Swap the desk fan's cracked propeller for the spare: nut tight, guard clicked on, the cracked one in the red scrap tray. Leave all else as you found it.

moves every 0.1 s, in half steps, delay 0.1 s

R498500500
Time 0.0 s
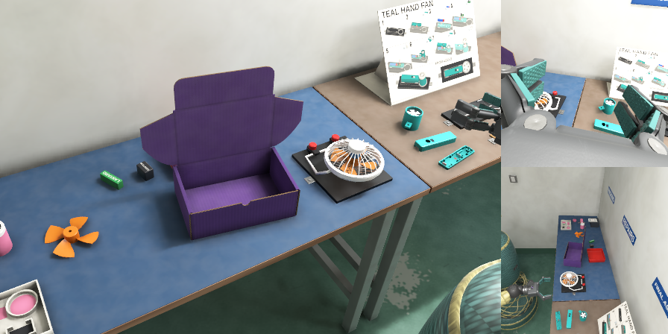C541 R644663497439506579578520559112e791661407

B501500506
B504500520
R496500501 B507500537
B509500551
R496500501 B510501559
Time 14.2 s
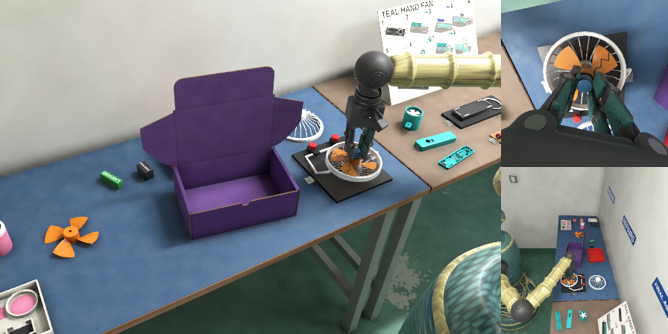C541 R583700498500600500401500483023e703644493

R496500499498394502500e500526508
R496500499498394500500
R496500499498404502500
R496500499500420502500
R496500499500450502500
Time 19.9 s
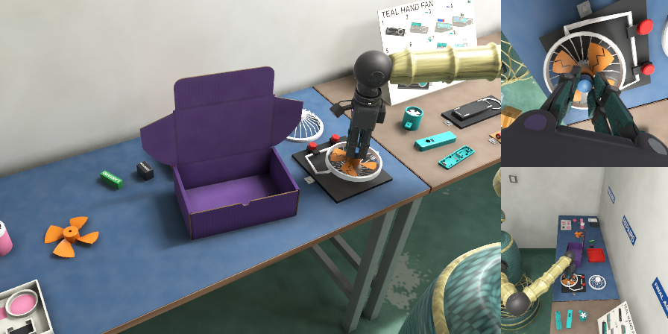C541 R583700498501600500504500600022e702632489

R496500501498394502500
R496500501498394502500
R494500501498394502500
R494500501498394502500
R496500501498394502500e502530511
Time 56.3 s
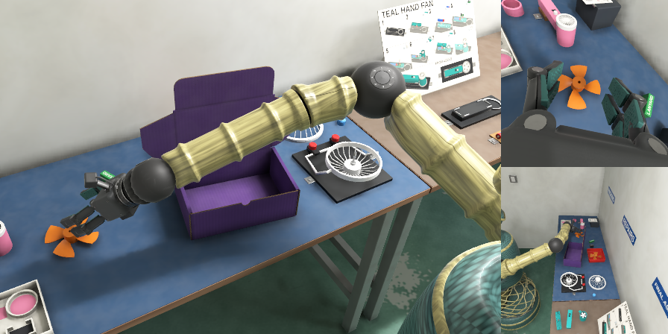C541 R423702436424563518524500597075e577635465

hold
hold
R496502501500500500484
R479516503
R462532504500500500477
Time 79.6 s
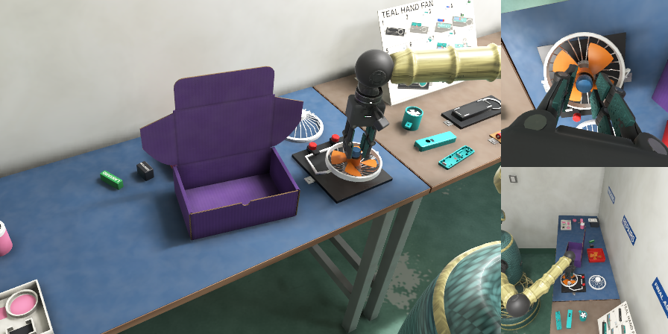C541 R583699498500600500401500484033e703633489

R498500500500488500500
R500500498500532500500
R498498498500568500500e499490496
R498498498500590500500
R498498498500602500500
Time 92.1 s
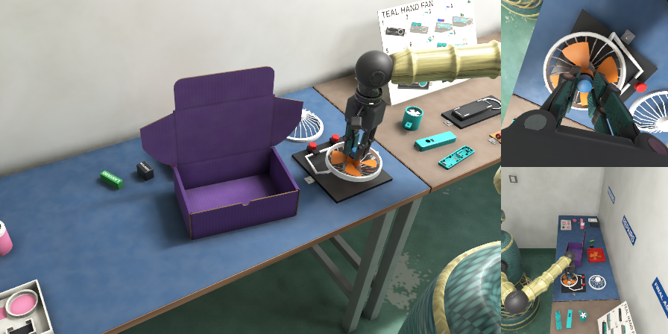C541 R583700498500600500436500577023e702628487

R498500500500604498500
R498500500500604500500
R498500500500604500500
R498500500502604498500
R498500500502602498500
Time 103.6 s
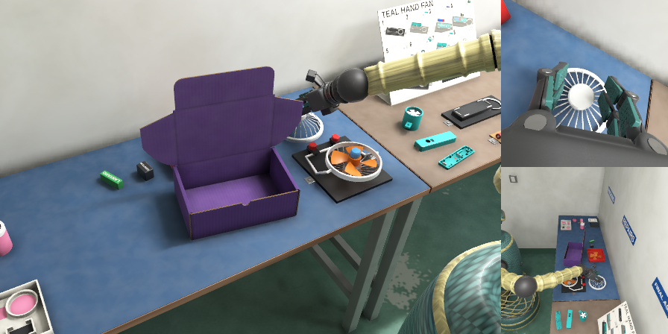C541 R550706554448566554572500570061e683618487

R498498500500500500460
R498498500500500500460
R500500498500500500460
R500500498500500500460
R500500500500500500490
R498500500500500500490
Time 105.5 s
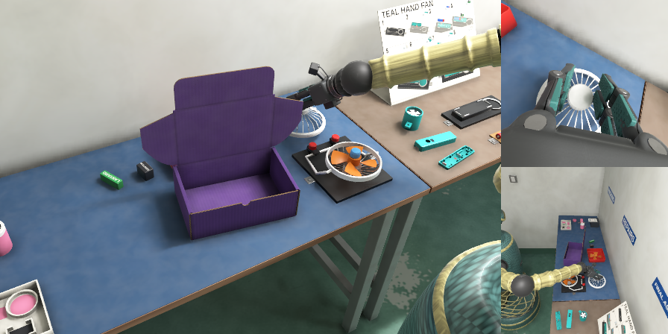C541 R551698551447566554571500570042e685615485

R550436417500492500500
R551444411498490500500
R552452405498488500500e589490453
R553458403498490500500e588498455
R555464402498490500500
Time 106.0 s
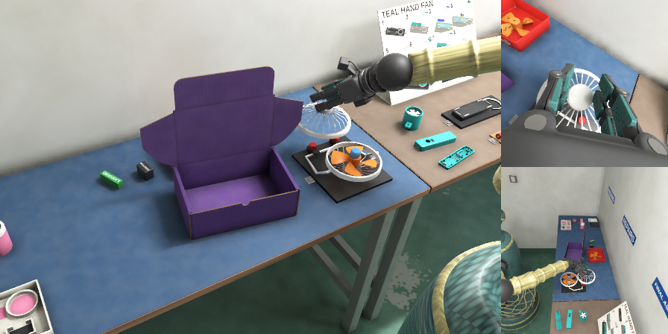C541 R565682528443566549565500576042e707608472

R555470402498490498500
R556480400500490498500
R555494404498490500500e582532463
R541522429498492500500e565560494
R524544458e539564517
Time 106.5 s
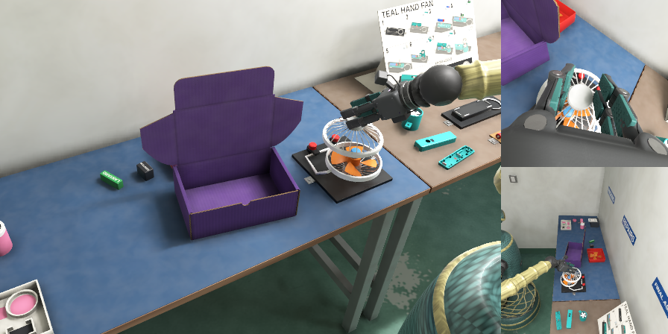C541 R581677502439566544558500581042e730612460

R508554481
R502546492500498500500
R499526496
R500508500
hold
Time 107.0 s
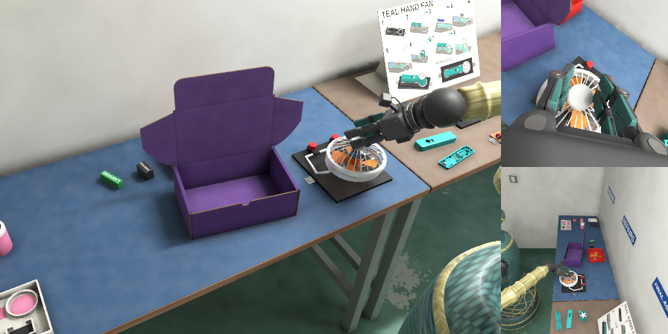C541 R583688498438566543557500582042e735622464

hold
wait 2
R495506503
R493514505
R495518505
R498518502
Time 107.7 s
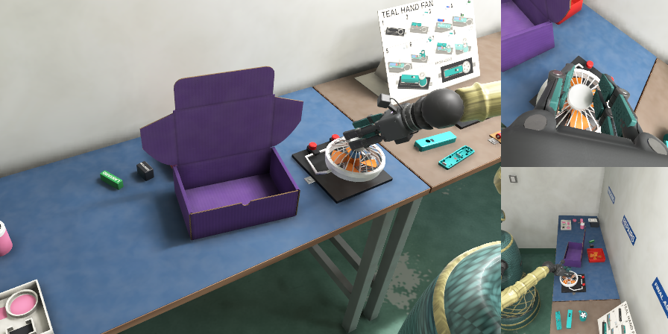C541 R582689499438566543557500582042e734622465

R500516498
R500520500
R500526500
R498530500
R498532502
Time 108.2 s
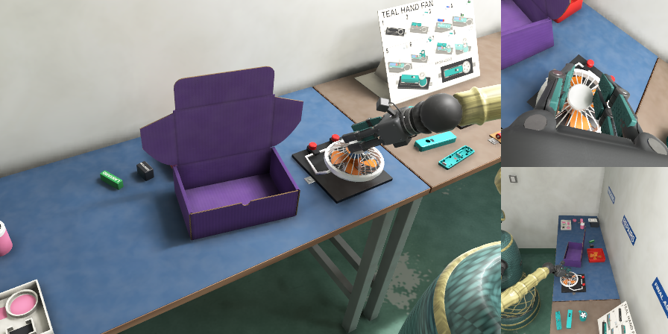C541 R582691499438565543557499582042e734623466

hold
hold
R498522502
R498514502
R498504502
R498496502
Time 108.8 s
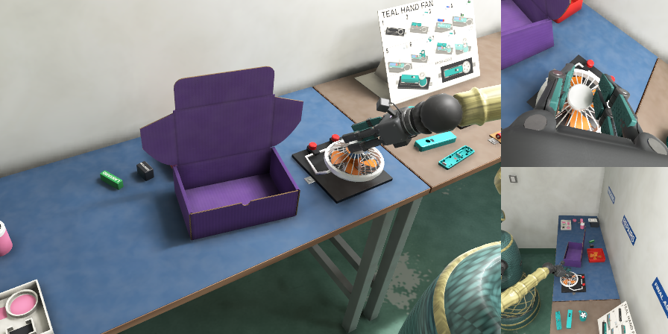C541 R582691499438565543557499582042e734623466

R498494500
hold
hold
R500498498500500500500
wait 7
R500500500500500500521
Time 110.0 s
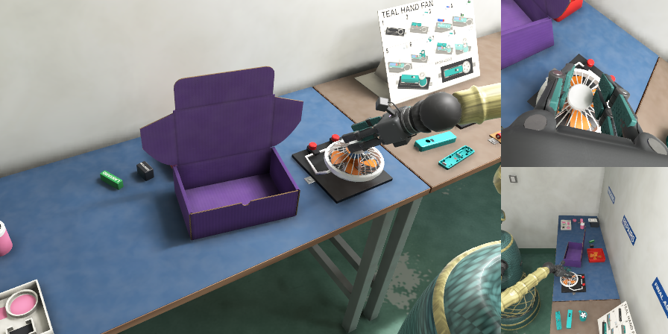C541 R582691499438566543557500582042e733622466

hold
hold
hold
R500494498500500500503
R506470493
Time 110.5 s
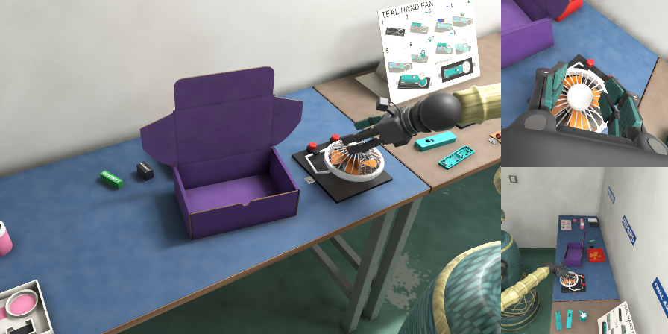C541 R582691499438566543557500582066e733622466

R513442489500500500517e526496475
R522420483e543528481
R530410478498500500526e550552489
R532410478e543550491
R528414478500500500518e532540493
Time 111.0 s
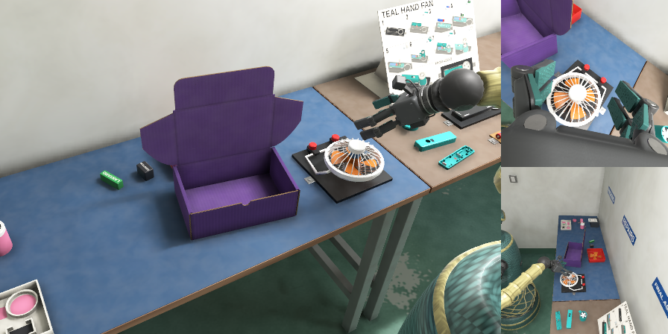C541 R588672495438566543557500582103e742627461

R520432482e521532499
R515456489e512524503
R507480495
hold
hold
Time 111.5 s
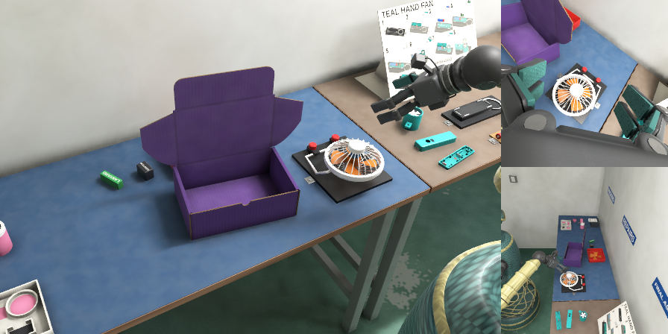C541 R593659491438566543557500582112e747635461

hold
hold
hold
hold
hold
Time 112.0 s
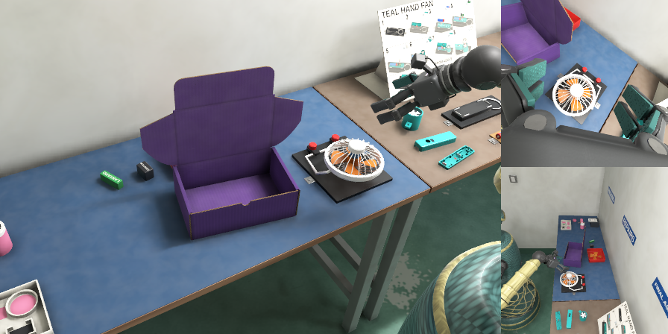C541 R593659491438566543557500582112e747635461

hold
hold
hold
hold
hold
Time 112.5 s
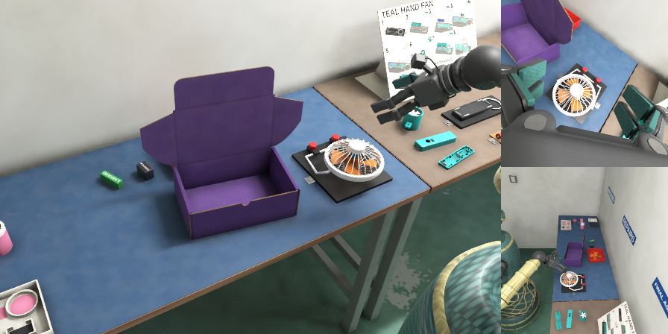C541 R593659491438566543557500582112e747635461

done
